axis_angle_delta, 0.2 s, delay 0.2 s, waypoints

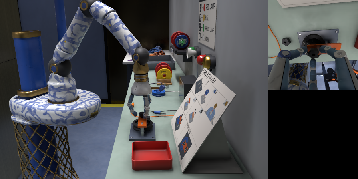R 503 37 933, 0 0 -100, -10 -100 0, 39, tips 0 -28 146, 24 14 147, -24 14 146. Base. Camera 1038 -883 1345, -51 82 -27, 85 52 -3

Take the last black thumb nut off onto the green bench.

rotation: -0.01 0.00 -1.00 53.5; gripper: 3.9; thumb: 0.0 0.1 0.0; index: -0.1 -0.1 0.0; middle: 0.0 0.0 0.0
base: 0.0 0.0 0.0
